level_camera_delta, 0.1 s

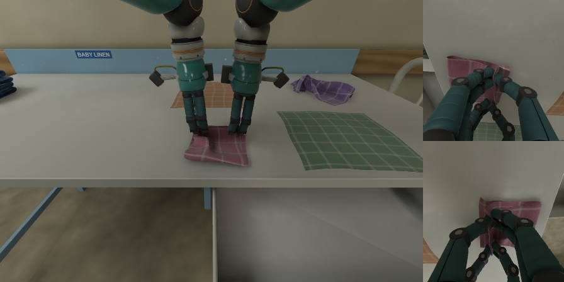R 56 223 380, -8 100 -1, -1 -1 -100, 0, tips 0 -8 146, 12 3 147, -12 5 147. L -27 221 387, 10 99 -1, 0 1 100, 0, tips 0 9 147, 12 -7 148, -12 -6 148. Base. Head 0 34. Camera 1059, 0 56 83, 100 0 0

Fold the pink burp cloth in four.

R500508503500500500500t500513494i500491495m500490495 L500506503500500500500t500484493i500511495m500513494 E500499
